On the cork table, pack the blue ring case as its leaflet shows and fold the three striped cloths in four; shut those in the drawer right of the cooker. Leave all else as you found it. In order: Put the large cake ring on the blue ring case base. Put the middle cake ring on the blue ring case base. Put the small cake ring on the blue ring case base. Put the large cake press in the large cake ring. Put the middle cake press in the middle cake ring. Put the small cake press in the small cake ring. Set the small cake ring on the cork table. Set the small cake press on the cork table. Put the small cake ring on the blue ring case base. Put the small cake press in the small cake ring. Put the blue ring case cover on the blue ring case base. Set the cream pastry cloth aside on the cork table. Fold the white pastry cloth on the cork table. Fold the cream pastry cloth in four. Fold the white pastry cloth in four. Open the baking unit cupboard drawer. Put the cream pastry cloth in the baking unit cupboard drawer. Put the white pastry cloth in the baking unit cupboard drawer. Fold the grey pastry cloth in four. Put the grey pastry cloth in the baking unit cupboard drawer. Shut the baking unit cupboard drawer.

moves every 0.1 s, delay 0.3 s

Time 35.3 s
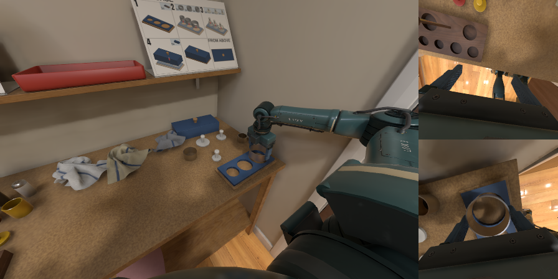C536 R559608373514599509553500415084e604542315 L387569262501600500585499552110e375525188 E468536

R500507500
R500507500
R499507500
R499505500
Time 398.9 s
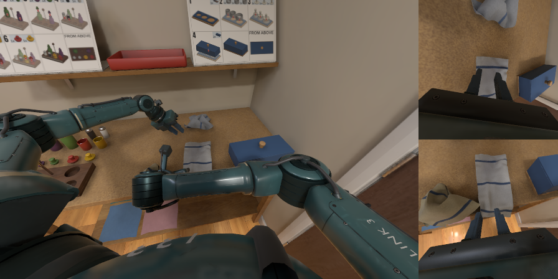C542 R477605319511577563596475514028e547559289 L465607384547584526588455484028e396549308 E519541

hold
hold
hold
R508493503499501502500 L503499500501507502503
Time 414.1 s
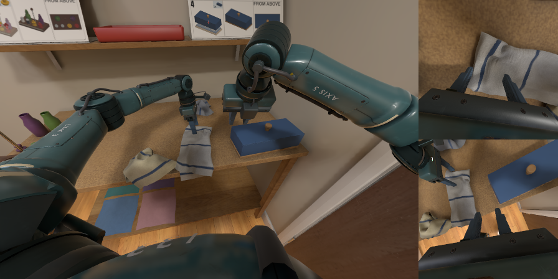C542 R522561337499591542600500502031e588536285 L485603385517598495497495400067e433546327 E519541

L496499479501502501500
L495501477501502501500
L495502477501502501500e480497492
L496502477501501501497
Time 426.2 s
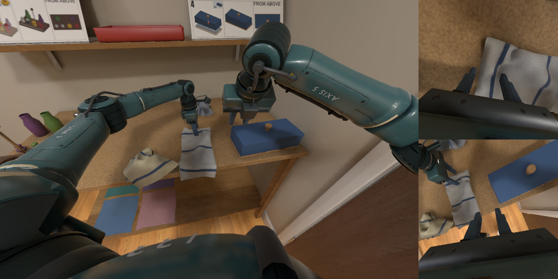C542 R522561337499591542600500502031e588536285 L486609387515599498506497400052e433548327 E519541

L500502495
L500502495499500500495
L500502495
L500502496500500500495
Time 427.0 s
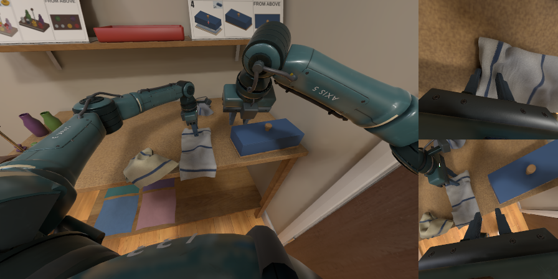C542 R522561337499591542600500502031e588536285 L486609383515599497507496400032e431548327 E519541

L500502497
L500502498500500500495
hold
L500502500500500500495
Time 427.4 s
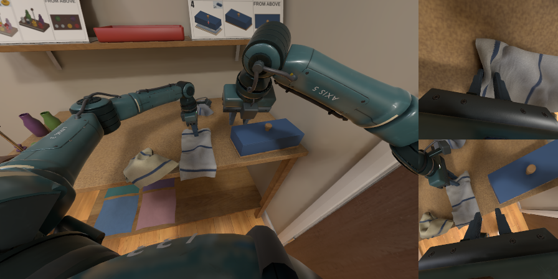C542 R522561337499591542600500502031e588536285 L486609382515599497507496400022e429548326 E519541

hold
hold
hold
L500502499500501500496
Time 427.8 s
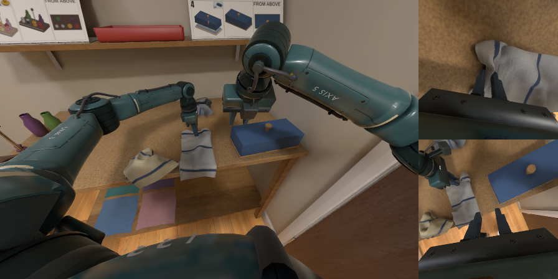C542 R522561337499591542600500502031e588536285 L486609381515599497507496400013e429548326 E519541

L500502498
hold
L500502498
L500502498499500500496
hold
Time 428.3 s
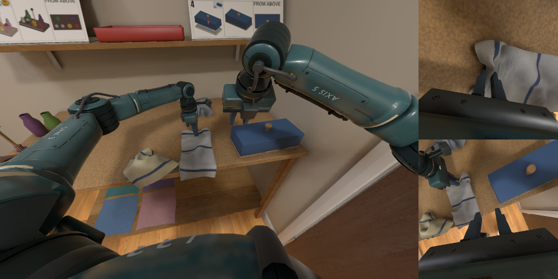C542 R522561337499591542600500502031e588536285 L486609381515599497506496400012e429548326 E519541

hold
L499496496501500500500
L499490494
L499485494502500501500
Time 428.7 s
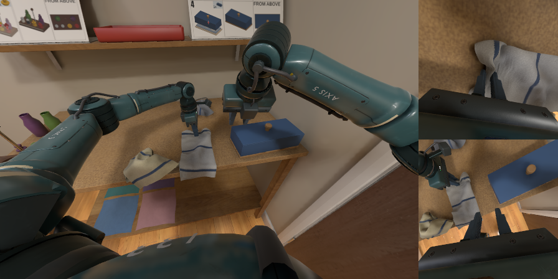C542 R522561337499591542600500502031e588536285 L486609381516599497506496400012e428548326 E519541

L500484494
L500485494501501501500
L499485494e493490498
L499486494501500501500
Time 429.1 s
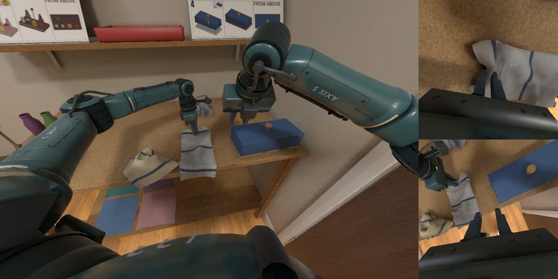C542 R522561337499591542600500502031e588536285 L486605378515599499506498400011e426547325 E519541

L500489495501500501500
L500492497
L500495498
hold
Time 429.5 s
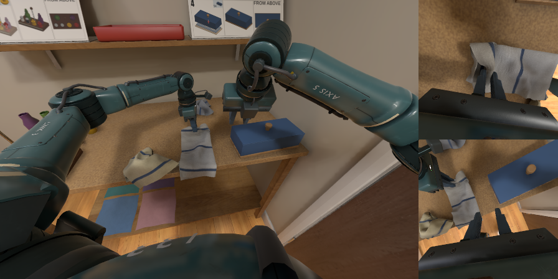C542 R522560337499591542600500502031e588536285 L486598376513599500506499400011e423543325 E519541

hold
hold
L500497496501500500500
L500494491502500500500
L500492489502499500500
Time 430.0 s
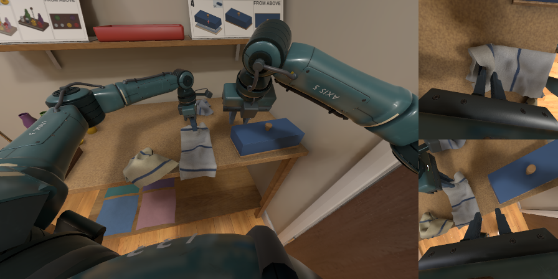C542 R522560337499591542600500502031e588536285 L486596375513599500505499400011e422542325 E519541

L501492488501499500500
L501492488501499500500
L501492489501500500500
L501492489501500500500
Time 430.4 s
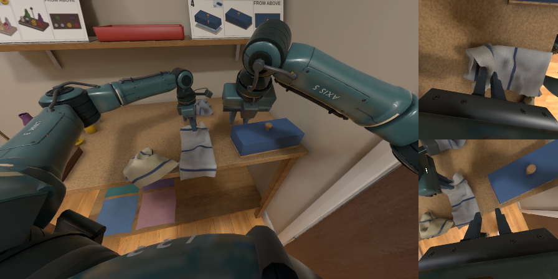C542 R522560337499591542600500502031e588536285 L486594372513599502506502400011e420541324 E519541

L501492489501499500500
L500493490501499500500
L500494491501500500500
L500496494501500500500
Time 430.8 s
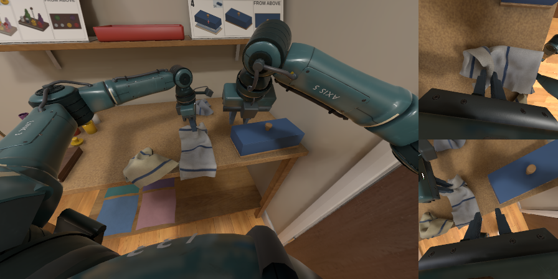C542 R522560337499591542600500502031e588536285 L486590366513599504507504400011e416539322 E519541

L500498496
hold
hold
hold
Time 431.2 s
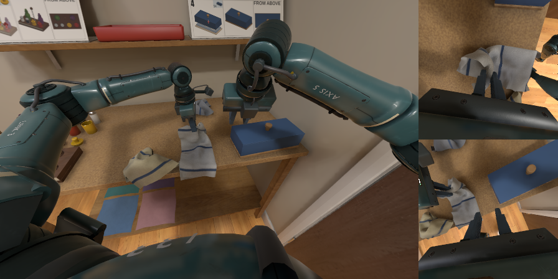C542 R522560337499591542600500502031e588536285 L486588363513599506508505400011e414539321 E519541

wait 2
L501500493503499501500
L502500487506499501500
L501500484507498500500
L501500484507498500500
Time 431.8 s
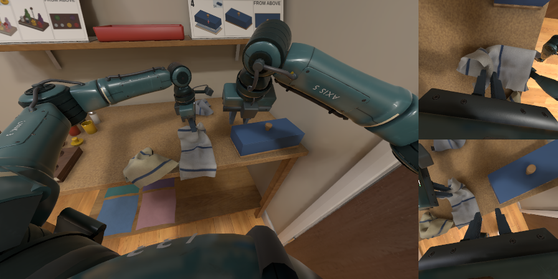C542 R522560337499591542600500502031e588536285 L486588363513599506508505400011e414539321 E519541

L502501484507499501500e493495496
L502500484507499501500
L501500484507498500500
L501503485506498500500
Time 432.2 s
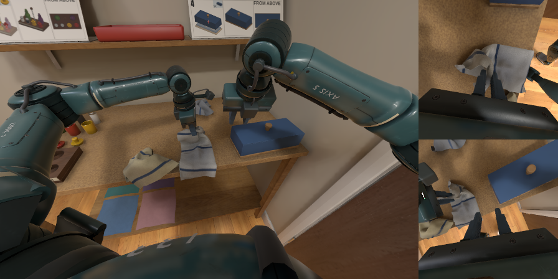C542 R522560337499591542600500502031e588536285 L487588357512598516510515402011e411539319 E519541

L502504486506499501500
L502505486507499502500
L502506486507498502500
L502507486507498502500
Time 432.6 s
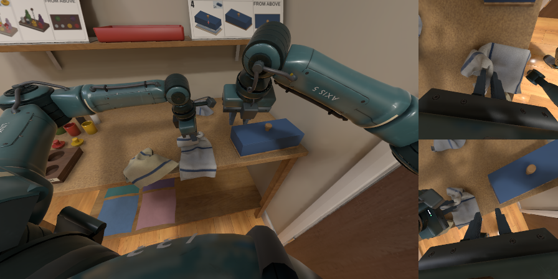C542 R522561337499591542600500502031e588536285 L488589350511596526512525404011e408538318 E519541

L503507486507499502500
L503507487507499502500
L502508488506498502500
L502508489506498501500
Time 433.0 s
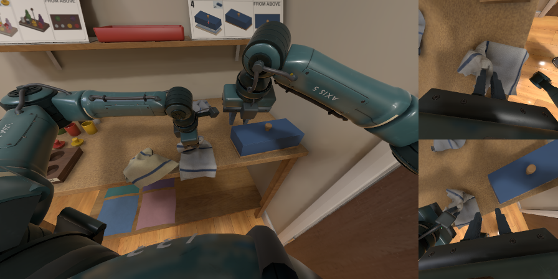C542 R522561337499591542600500502031e588536285 L488592343507593537513536408011e410539319 E519541

L502508490505499501500
L501508491504499501500
L501509493503499501500
L501510494503499500500
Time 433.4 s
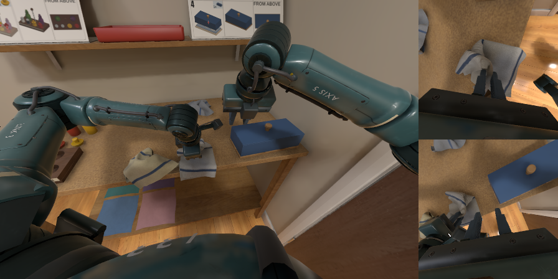C542 R522561337499591542600500502031e588536285 L489595338504589546514545412011e412541320 E519541

L501510494503499500500
L501509494503500500500
L501508495502500501500
L501507496502499500500
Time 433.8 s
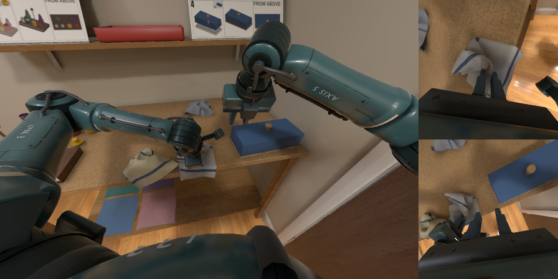C542 R522561337499591542600500502031e588536285 L490599335503587550515549414011e414543321 E519541

L501505497502499500500
L500503498
L500502499
hold
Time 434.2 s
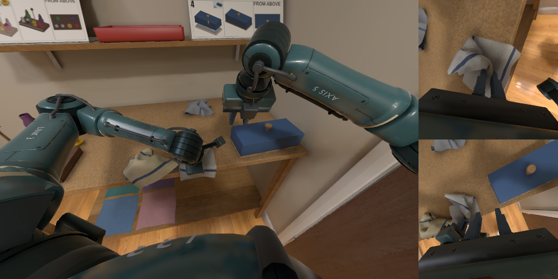C542 R522561337499591542600500502031e588536285 L490602333502585553515552416011e416546322 E519541

L500500500
hold
hold
L500499499500500500509
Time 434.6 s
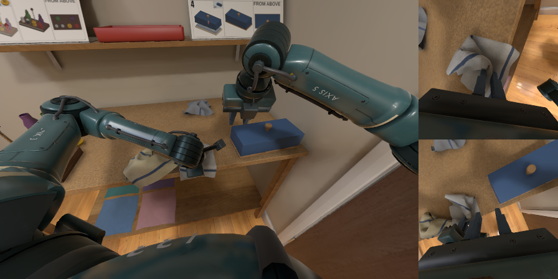C542 R522561337499591542600500502031e588536285 L490603332502584554515553417011e417546322 E519541

L500499499500500500510
L501499498
L501499498500500500510
L501499497
L500498496
L501498494498500500500
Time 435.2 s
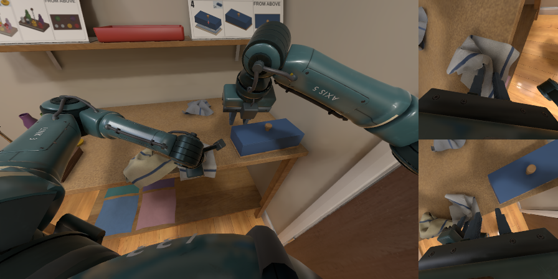C542 R522561337499591542600500502031e588536285 L490603332502584554515553417026e417546322 E519541

L502498492497500500500
L502497490496500500500
L502497489496501499500
L502495490496501499503
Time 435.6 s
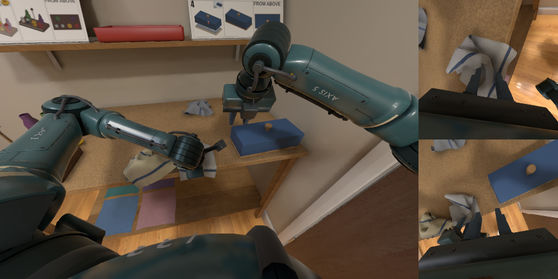C542 R522561337499591542600500502031e588536285 L490602330502585553515552416031e418546323 E519541

L501494491496500499500e499492501
L501490492494500499500e496490500
L500486493491501499500
L499482495490501499500
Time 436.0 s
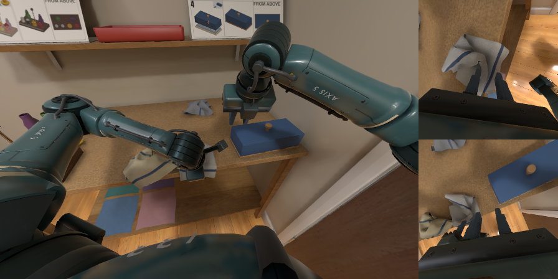C542 R522561337499591542600500502031e588536285 L491601326503588548515547413034e418546323 E519541

L498482496490501499500
L497482498490502499500
L495482501490501499500
L491483505492500499500
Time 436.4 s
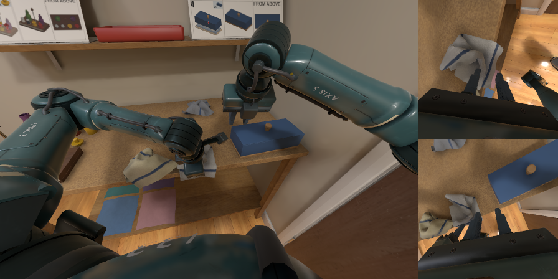C542 R522561337499591542600500502031e588536285 L491595323505593538515537408034e416541322 E519541

L488485510495500498500
L485487514497500498500
L483487516497499498503
L482487516497499498500
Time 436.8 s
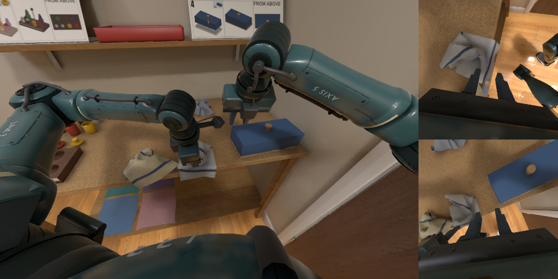C542 R522561337499591542600500502031e588536285 L489587323507597524515523404034e411538319 E519541

L482488516497499499500
L482488516497499499500
L483487516496499498500
L483487516496499498500
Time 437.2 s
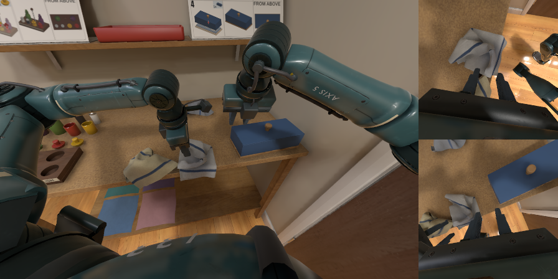C542 R522561337499591542600500502031e588536285 L482581329510598520516518403037e402537314 E519541

L483487517497499499500
L482488516497499499500
L482488516497499498503
L484489515497499498500
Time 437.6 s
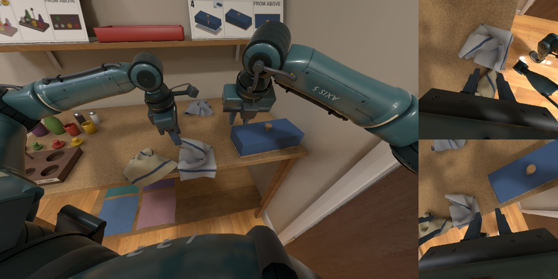C542 R522561337499591542600500502031e588536285 L475576336513598514518512402037e397536309 E519541

L487490512497499498500
L491493508
L494496505499500500500
L497498503
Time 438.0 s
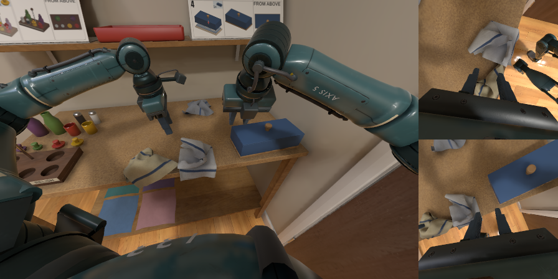C542 R522561337499591542600500502031e588536285 L468571343515598510519507402040e394536307 E519541

Le501495500
hold
hold
hold
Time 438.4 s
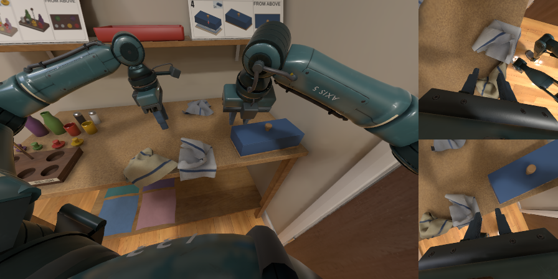C542 R522561337499591542600500502031e588536285 L465569346516598508520505402040e393535306 E519541

hold
R496504499498504501500 L493502500500500498500
R492509498496507503503 L485503500500500497500
R489511498496509503500 L480504500500500496500
R490510498496509503500 L481504499500501496500
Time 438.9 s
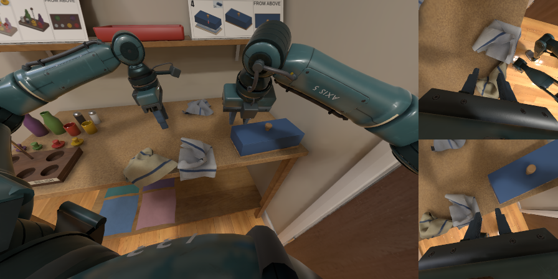C542 R522560337499591542600500502031e588536285 L465568346515598508520505402040e393534306 E519541

R491510499496509503500 L481504500500501496500
R491510498495508504503e492502503 L481503500499500496500
R491510498495508504500e494501502 L481503500499500496500
R490510498496508504500 L481504500500500496500
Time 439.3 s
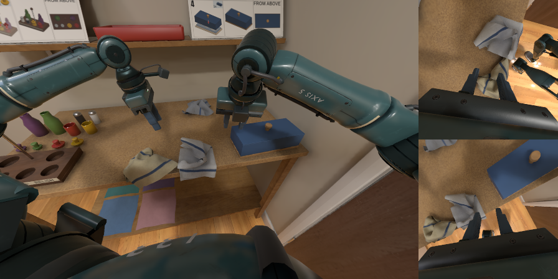C542 R518564336500593537599504490034e584538287 L458570346521597508520504402040e387536299 E519541

R490510498496509503500 L481504500500500496500
R490510498495509503503 L481503500500501496500
R490510498495508504500 L483503499499501496500
R491510498496508504500 L486503499499500497500
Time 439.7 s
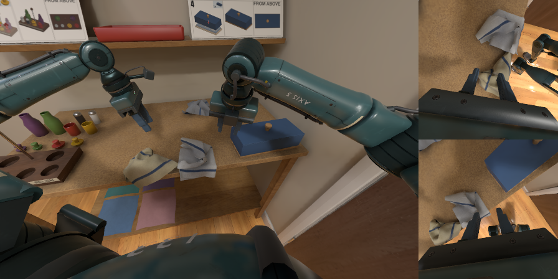C542 R514569336499595531597508477037e581539288 L450571346527596507520502402040e382538292 E519541

R491510498496508504500 L490502500500500498500
R490510498496508503504 L494501500
R490510499495509503500 L497501500
R490510498495509504500
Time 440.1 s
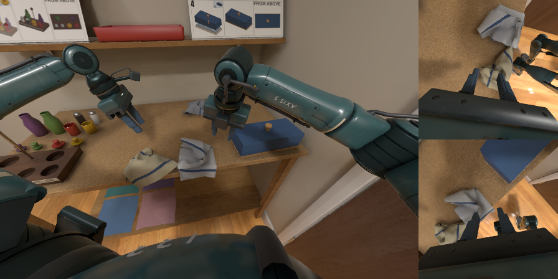C542 R510573334497597524592512463040e576542289 L442573346533594507519500402040e378539285 E519541

R491511498496508504500
R491512499496508503500
R491514499
R491515500499502501500
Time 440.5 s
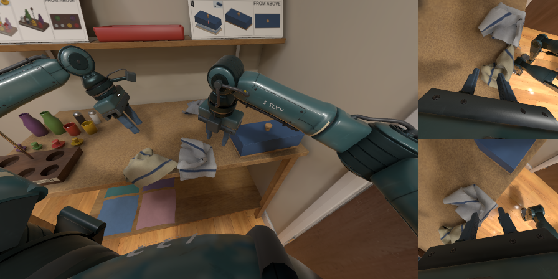C542 R506578334495598517586513451044e573545290 L441573346533594507519500402040e378539284 E519541

R492516500
R492517501
R492518501
R492517501
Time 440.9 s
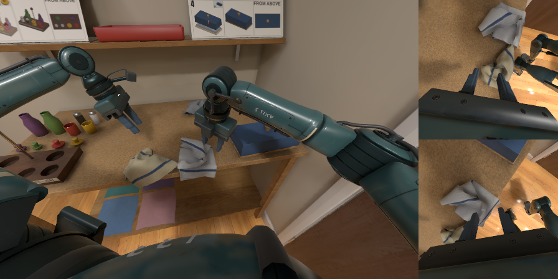C542 R502583333494599515583513445044e570547290 L441573346533594507519500402040e378539284 E519541

R493515500
R494513500
R495509500
R497506500
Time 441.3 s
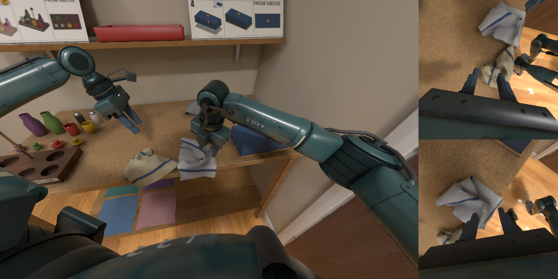C542 R498591334494599515582514445044e567551290 L441573346533594507519500402040e378539284 E519541

hold
hold
hold
R499505501
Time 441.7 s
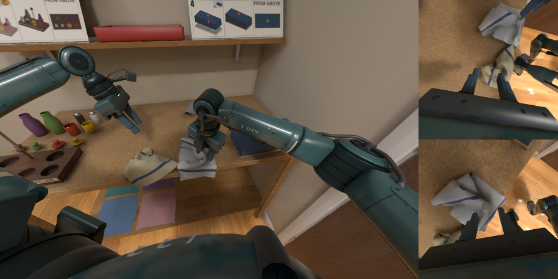C542 R497595334494599515582514445044e566553290 L441573346533594507519500402040e378539284 E519541

R498509501500500500497
R497511501
R497511500
R497510500
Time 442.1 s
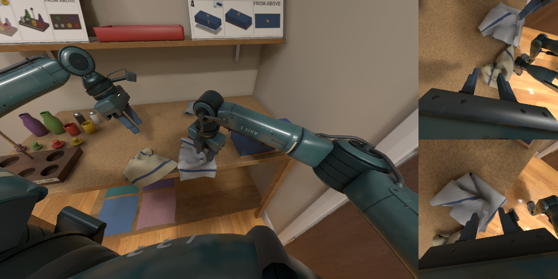C542 R496596334494599515582514445043e566553290 L441573346533594507519500402040e378539284 E519541

R498508501500500500474
R498506501
R499504500
Re499504499
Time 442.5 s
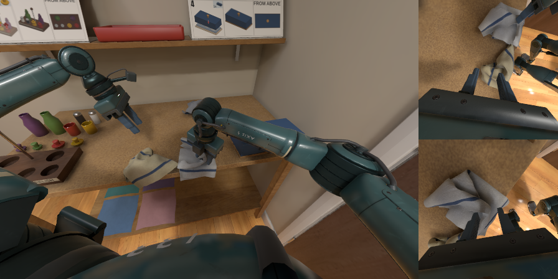C542 R495601334494599515582514445032e565555290 L441573346533594507519500402040e378539284 E519541

hold
hold
R500500500500500500485
hold
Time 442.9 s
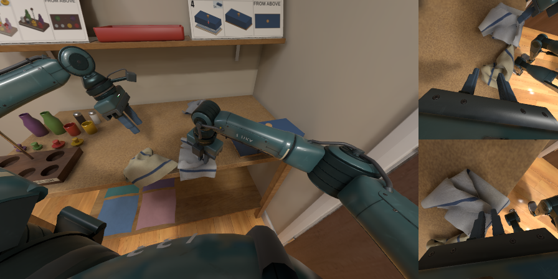C542 R495602334494599515582514445015e564557290 L441573346533594507519500402040e378539284 E519541

hold
hold
hold
hold
